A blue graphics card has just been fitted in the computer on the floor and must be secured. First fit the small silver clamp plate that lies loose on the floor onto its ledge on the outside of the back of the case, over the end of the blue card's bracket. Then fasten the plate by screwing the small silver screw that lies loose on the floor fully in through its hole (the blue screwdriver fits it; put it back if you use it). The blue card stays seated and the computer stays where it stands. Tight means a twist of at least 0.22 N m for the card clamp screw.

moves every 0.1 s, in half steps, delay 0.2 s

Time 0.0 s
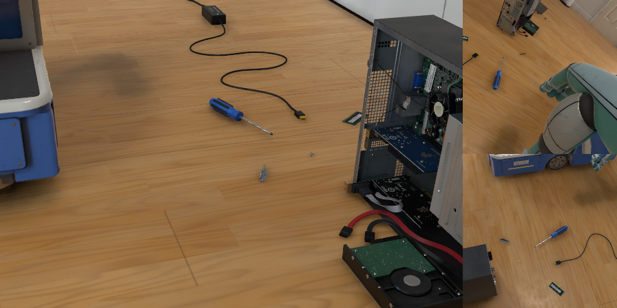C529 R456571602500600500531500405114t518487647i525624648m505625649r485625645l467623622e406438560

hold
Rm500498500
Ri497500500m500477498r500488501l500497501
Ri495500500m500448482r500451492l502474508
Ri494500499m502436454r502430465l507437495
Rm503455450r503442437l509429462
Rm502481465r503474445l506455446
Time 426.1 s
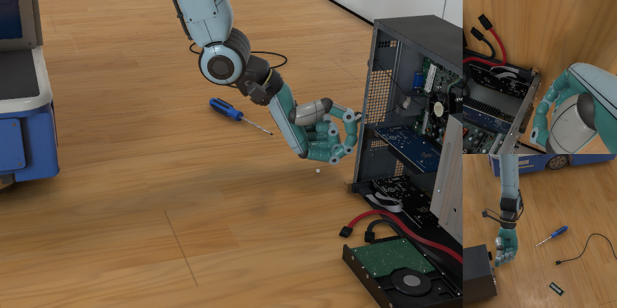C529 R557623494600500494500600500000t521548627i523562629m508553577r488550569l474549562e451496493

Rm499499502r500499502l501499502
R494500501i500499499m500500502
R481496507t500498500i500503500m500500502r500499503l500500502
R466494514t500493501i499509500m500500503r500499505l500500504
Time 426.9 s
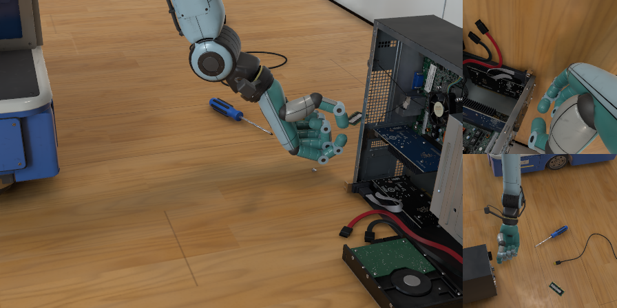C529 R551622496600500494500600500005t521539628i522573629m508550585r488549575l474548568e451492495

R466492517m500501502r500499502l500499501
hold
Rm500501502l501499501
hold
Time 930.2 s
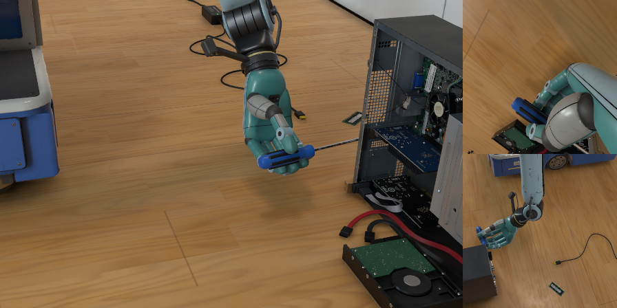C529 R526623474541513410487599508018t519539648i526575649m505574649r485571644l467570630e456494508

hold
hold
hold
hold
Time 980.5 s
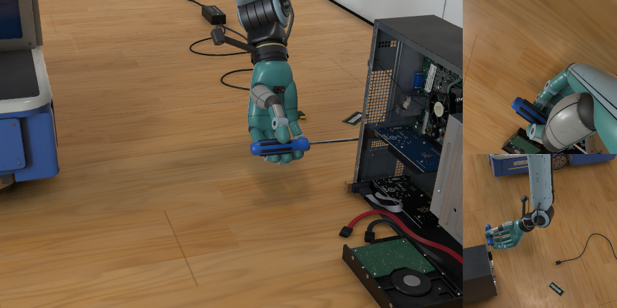C529 R524622482525513404489599510018t518538648i526575649m505574649r484572644l467570630e456498512

R502498473504478500500
R502496482519486507500t500516495
R501492491530494512500
R499490497533500511500
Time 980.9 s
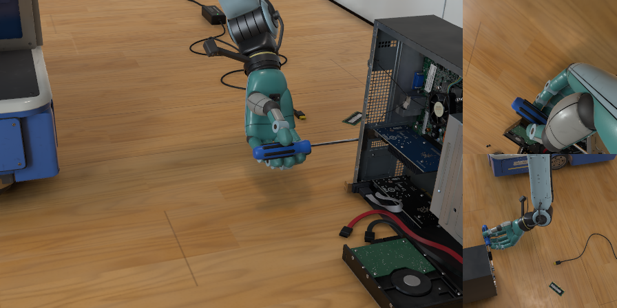C529 R524622479534509406490599506018t518538648i526575649m505574649r484572644l467570630e455497511

R497492512527512510500
R496496526516522505500
R495500527497522501500
R496506518480516495500
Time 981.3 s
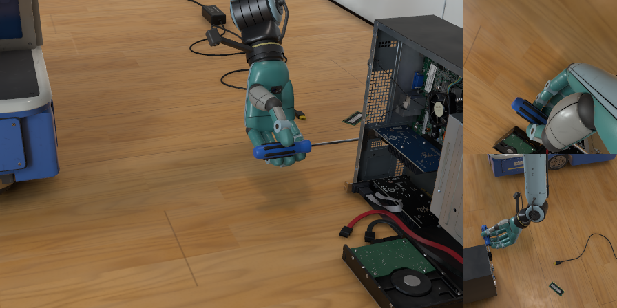C529 R524622480530524408485597520018t518538648i526575649m505574649r484572644l467570630e460487509

R498508511470508491500
R498508503466502491500
R498504496475494491500
R498502487484488495500
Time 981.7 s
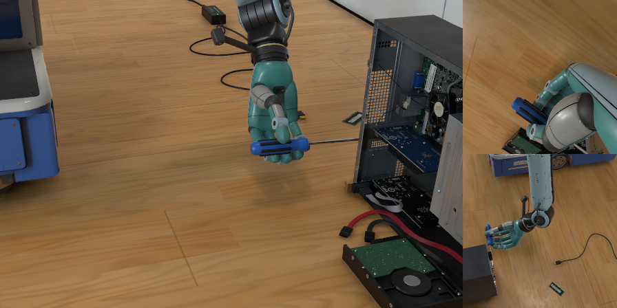C529 R524622482524512404489599510018t518538648i526575649m505574649r484572644l467570630e456499512

R500500488492488498500
hold
hold
hold
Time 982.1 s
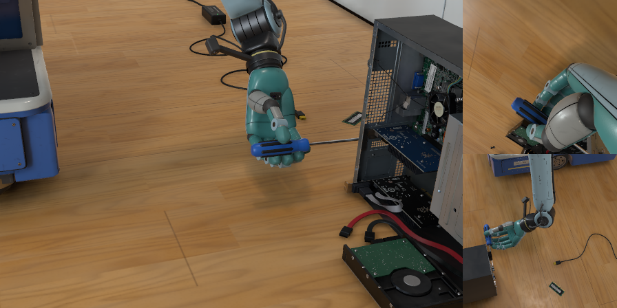C529 R524622480529505405491600503018t518538648i526575649m505574649r484572644l467570630e453502512

hold
R500492500499500506500
R500486500498500511500
R501482498508500514500
R501484498520500513500
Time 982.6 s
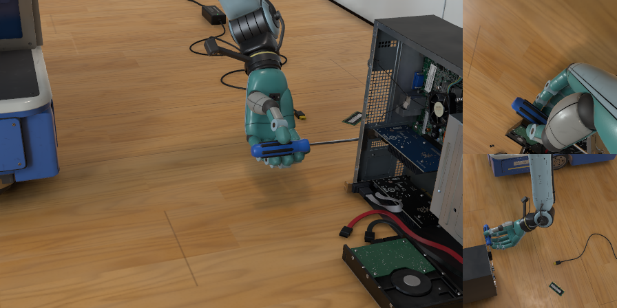C529 R524622480530505405490599502018t518538648i526575649m505574649r484572644l467570630e454501512

R504486498530502512500
R501492498534502509500
R499508497530502497500
R498522499521502485500
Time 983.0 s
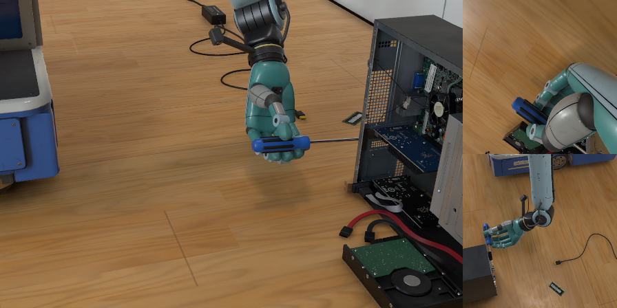C529 R524620480529516406483598511018t518538648i526575649m505574649r484572644l467570630e459490511

R498528499503502480500
R500522500485502482500
R499516502472500485500
R499508502467500489500
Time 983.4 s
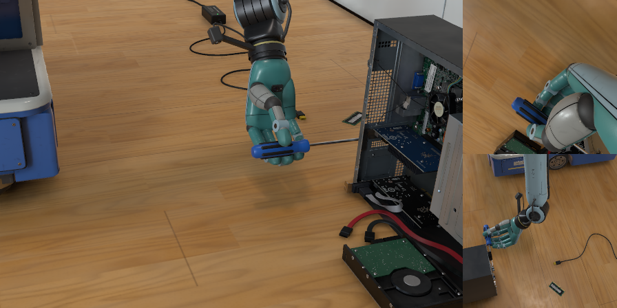C529 R524623480530523407489597521018t518538648i526575649m505574649r484572644l467570630e459490510

R498490503471500501500
R499474502479500515500
R502470501497500520500e515476502
R500476500515500518500e529442495
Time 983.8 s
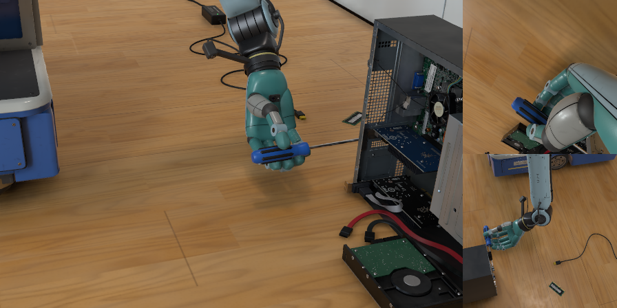C529 R524623480530507405493600505018t518538648i526575649m505574649r484572644l467570630e454501512

R501484498528500515500
R501490498533502511500
R499506497530502497500
R498522499521502485500
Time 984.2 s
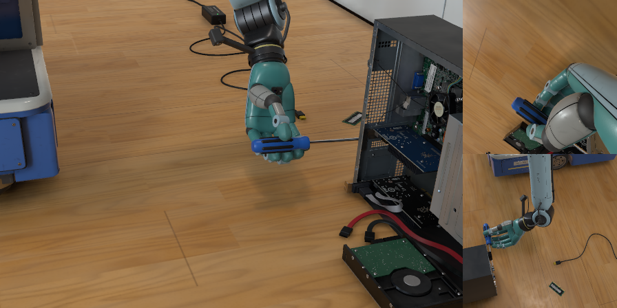C529 R524620480529516406483598511018t518538648i526575649m505574649r484572644l467570630e459491511

R498528499503502480500
R500522500485500482500
R499516502472500485500
R499508502468500487500
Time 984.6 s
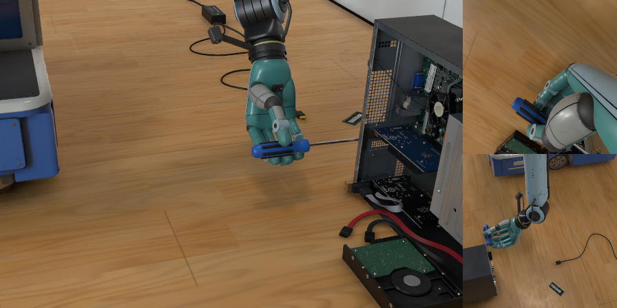C529 R524623480529523407489597521018t518538648i526575649m505574649r484572644l467570630e458491510

R498498503473500495500
R498488503481500505500
hold
hold
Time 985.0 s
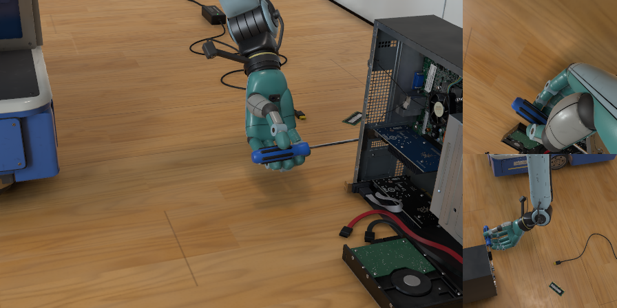C529 R524624480530507405494600506018t518538648i526575649m505574649r484572644l467570630e453502511

R500496500
R500498500
hold
hold
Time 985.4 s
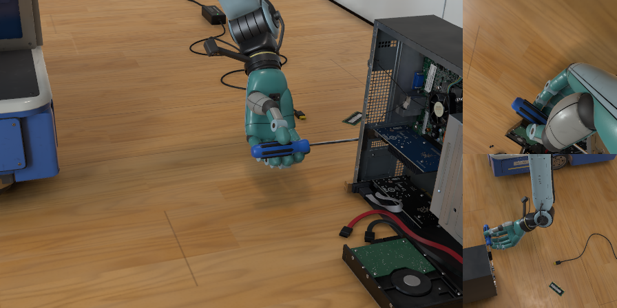C529 R524622480530505405491600503018t518538648i526575649m505574649r484572644l467570630e453502512

R503496499513500506500
R503494499527500510500
R504492500528500508500
hold
R501496498
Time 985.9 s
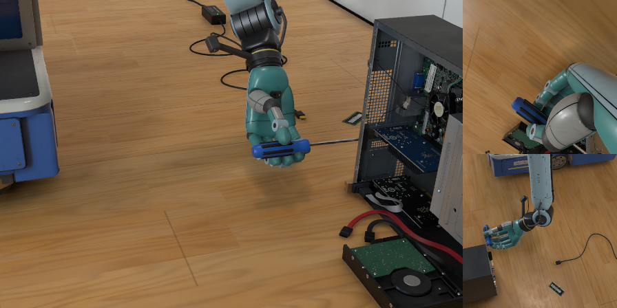C529 R524622480530515406488599512018t518538648i526575649m505574649r484572644l467570630e457495511

hold
hold
hold
Rt501518494m500493497r501498500
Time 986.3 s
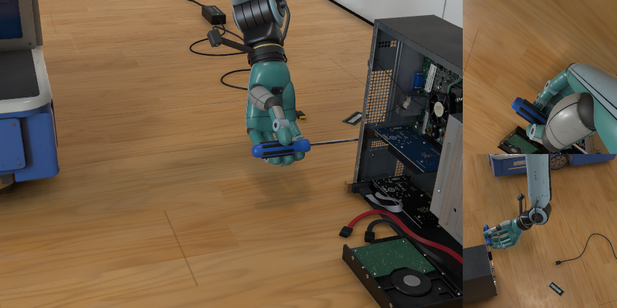C529 R524622480530519406487598516018t518538648i526575649m505574649r484572644l467570630e458492510

Rt501520494i499489497
Rr501497499
Rt501520493
Ri499488496
hold
R500500500500500500500
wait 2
R500496500514500504500
R501492498530500509500
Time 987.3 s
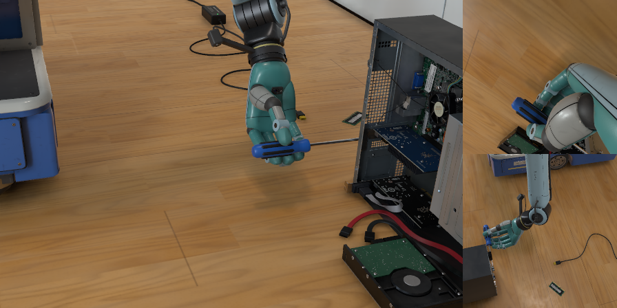C529 R524622480529519406487598516018t518539648i525575649m504574649r485572644l467570630e458492510

R502488497542500512500
R503488495547500515500
R503488495549502516500
R504488493552502515500
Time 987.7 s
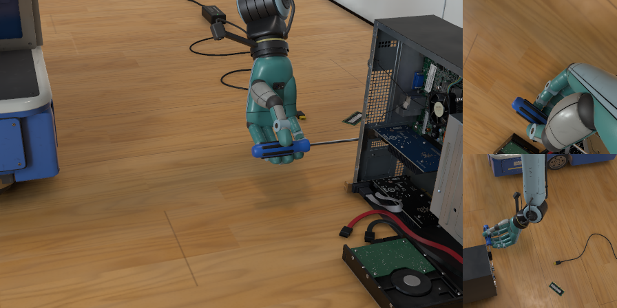C529 R524622480528536411481593532018t518539648i525575649m504574649r485572644l467570630e463480507

R502490492552502515500
R502490492552502515500
R504490490550502514500
R504490490550502514500
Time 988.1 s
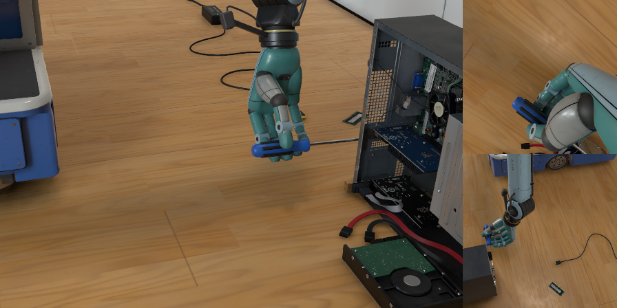C529 R524622480525557422475582552018t518539648i525575649m504574649r485572644l467570630e469471501

R505492489550500514500
R505492489550500514500
R505494489552500515500
R505496489552502515500
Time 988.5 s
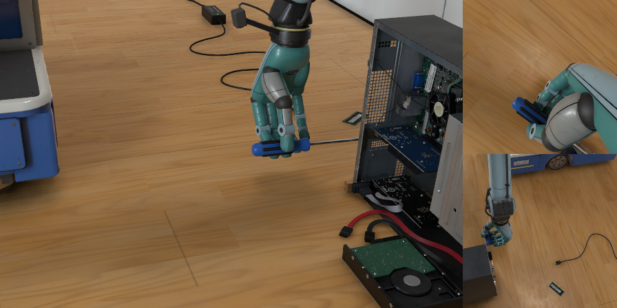C529 R524621480518579441468561572018t518539648i525575649m504574649r485572644l467570630e476462488

R505498489553502514500
R504500490554500512500
R504500490555500510500
R504502490553500509500
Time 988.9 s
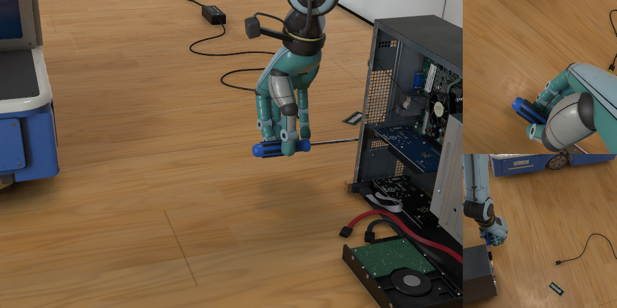C529 R524621479511592464465538585018t518539648i525575649m504574649r485572644l467570630e477464476

R504502490553502509500
R502502492553502509500
R502502492553502509500
R502502492553502509500
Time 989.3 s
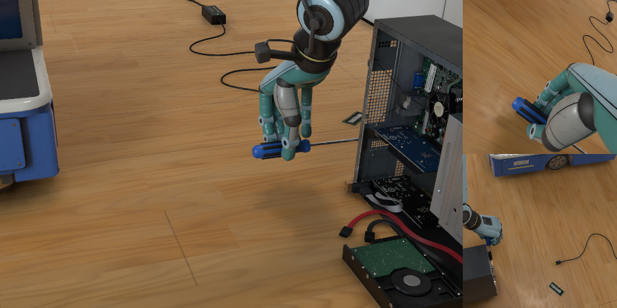C529 R524622479506599490463511592018t518539648i525575649m504574649r485572644l467570630e474472465

R502502492549502509500
R504502493542502507500e445626464
R503502495537502509500e440628475
R501500494525500506500e451600484
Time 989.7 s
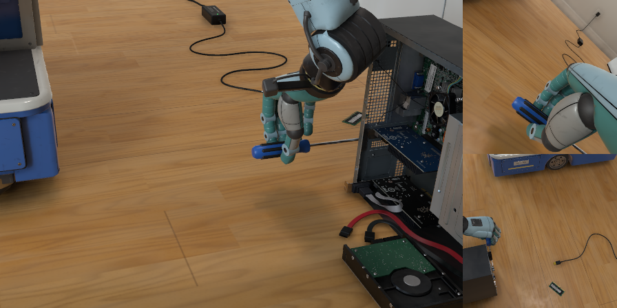C529 R524622479500599516464486592018t519539648i525575649m504574649r485572644l467570630e469488457

Re469562493
R501498498507500500500
hold
hold
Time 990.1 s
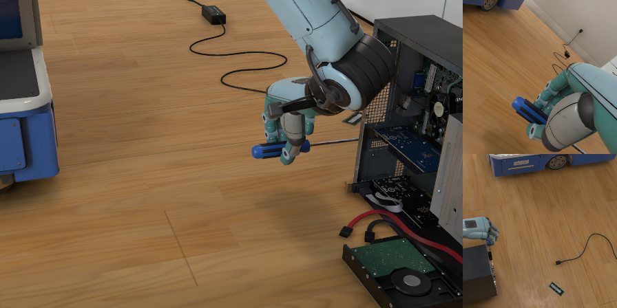C529 R524622479497597526464475590018t519539648i525575649m504574649r485572644l467570630e463500455

hold
R501498498493500500500
R499496497487498502500
R499492497482496503500
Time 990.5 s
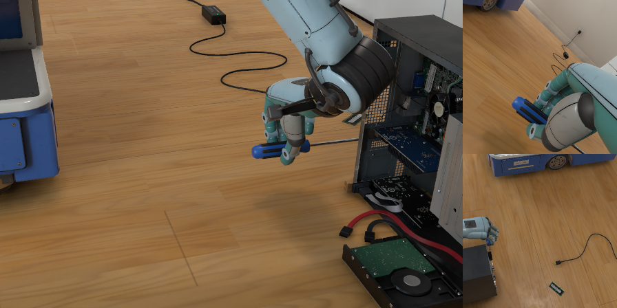C529 R524622479498596526465475590018t519539648i525575649m504574649r485572644l467570630e462501455

R497492498479496504500
R492492498482498503500
R489494498486498501500
R491496499488500500500
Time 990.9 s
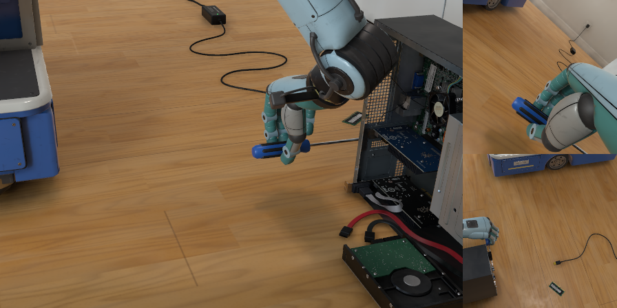C529 R524622478496599516463483592018t518539648i525575649m504574649r485572644l467570630e466493457

R493498503488500497500r500499500
R497498505478500494500
R495498509466500491500
R496498510458500488500
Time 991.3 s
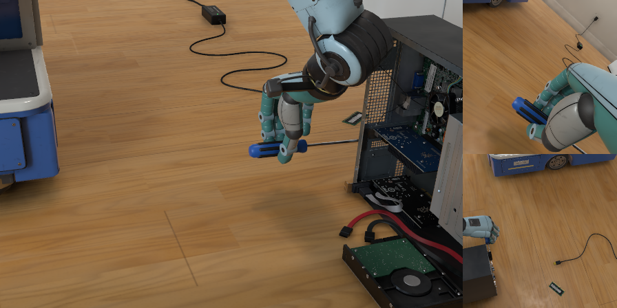C529 R523621478497600509463490592018t518539648i525575649m504574649r485572645l467570630e469486458

R495498511453500485500
R495498511453500485500
R495496511451498484500
R495498511450498486500
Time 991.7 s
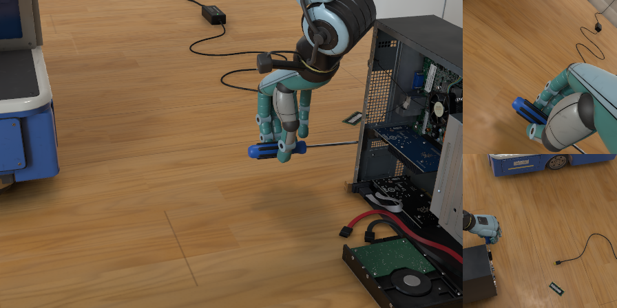C529 R523622478504599486463514592018t518539648i525575649m504574649r485572645l467570630e473472466

R495498511450500486500
R497500512451500484500
R497500512453500485500
R498500511451500484500
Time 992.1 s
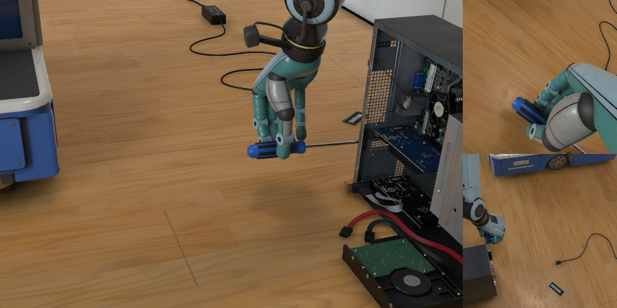C529 R522622478512591461465540585018t518539648i525575649m504574649r485572645l467570630e474464477

R498504511451500484500
R498504511451500484500
R500504512451498484500
R500506512451500484500
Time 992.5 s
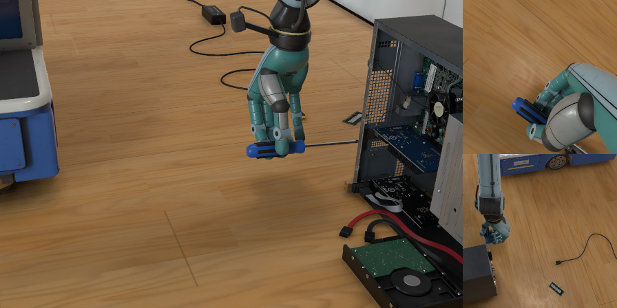C529 R522621479518577440469563571018t518539648i525575649m504574649r485572645l467570630e474462488

R500506512451500484500
R499506509449500483500
R499508506449500483500
R500508504449498483500
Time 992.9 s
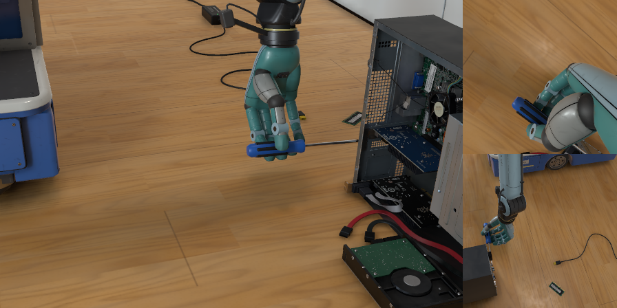C529 R522622480524559423475581553018t518539648i525575649m504574649r485572645l467570630e469468499

R501508506449498483500
R501508506449498483500
R501508506449500483500
R502508504449500483500
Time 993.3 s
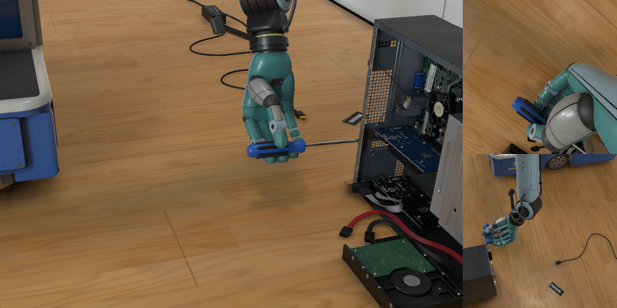C529 R522622480528535411482593531018t518539648i525575649m504574649r485572645l467570630e462481507

R502508504451500484500
R499506502462500489500
hold
hold
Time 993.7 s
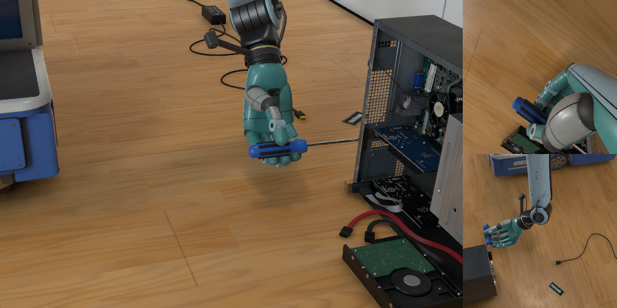C529 R523622480529510405489599507018t518539648i525575649m504574649r485572645l467570630e454498511

hold
R500500500498498499500
hold
Ri500489497r499498499
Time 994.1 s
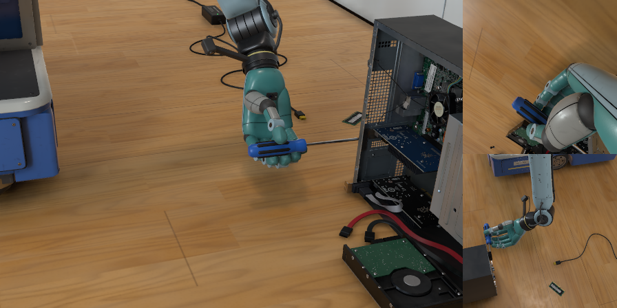C529 R522622480530505405491600503018t518539648i525575649m504574649r485572645l467570630e452501512

hold
R503500499500498500500
R504502498501496498500
hold
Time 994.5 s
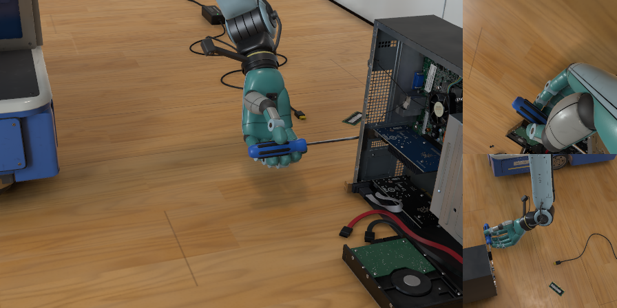C529 R523622480530505405491600503018t519539648i525575649m504574649r484572644l467570630e452501512

hold
hold
hold
R503502499
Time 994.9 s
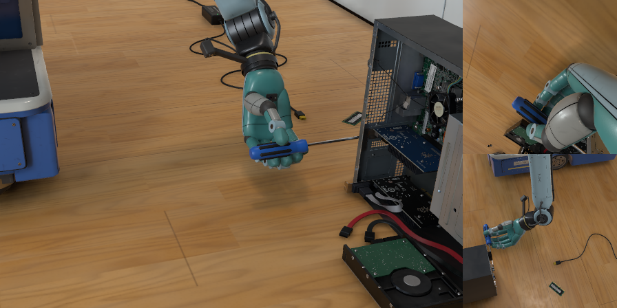C529 R523623480532505405492600503018t519539648i525575649m504574649r484572644l467570630e452501512

R503504499
hold
hold
Rt500520494
hold
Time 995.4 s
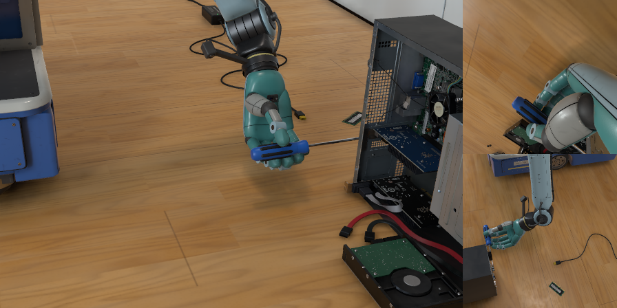C529 R523623480532505405492600503018t519539648i525575649m504574649r484572644l467570630e452502511

hold
R498500499
R499500497
hold
hold
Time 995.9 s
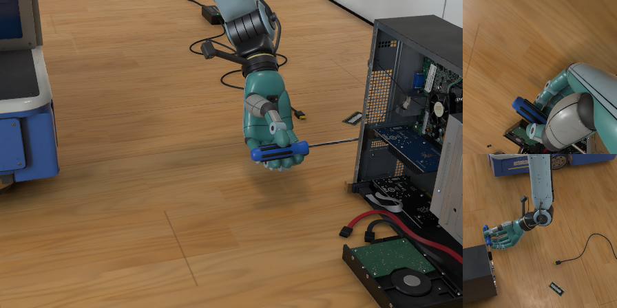C529 R523623480532505405492600503018t519539648i525575649m504574649r484572644l467570630e452502511

R500500500
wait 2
R502500501
R503500502
hold
R503498502
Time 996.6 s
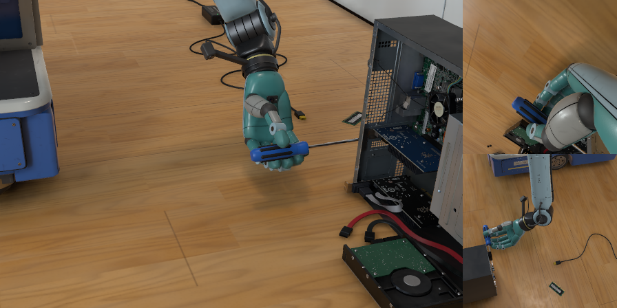C529 R523623480532505405492600503018t519539648i525575649m504574649r484572644l467570630e452502511

hold
hold
hold
R503506499503500495500t499520493i500488496
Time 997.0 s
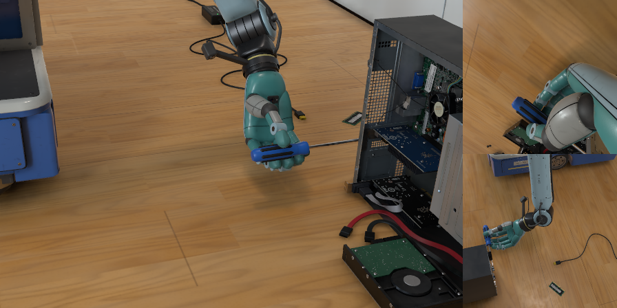C529 R524623480532505405491600503018t519539648i525575649m504574649r484572644l467570630e452503511

R503512499505500491500
R503510499516500493500
R502504501523500500500
R503496499532498506500
R500492500533500511500
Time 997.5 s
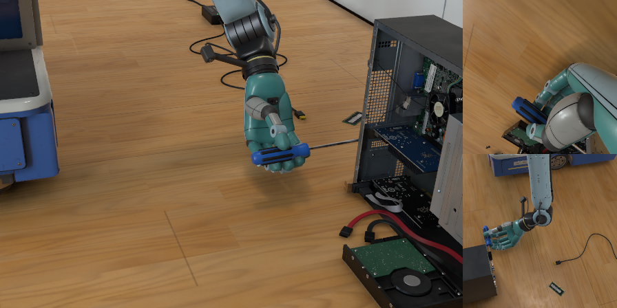C529 R524625480532508406495600507018t519539648i526575649m504574649r484572644l467570630e453500510

R501484506525504513500
R500480512512510515500
R499486513495512509500
R501494510480508502500
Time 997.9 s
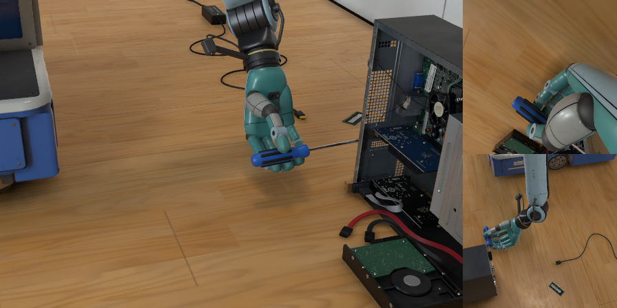C529 R524624480531524408490597522018t519539648i526575649m504574649r484572644l467570630e458489509

R501502506470504496500
R501504503466500493500
R502496497471494498500
R502488489482490506500
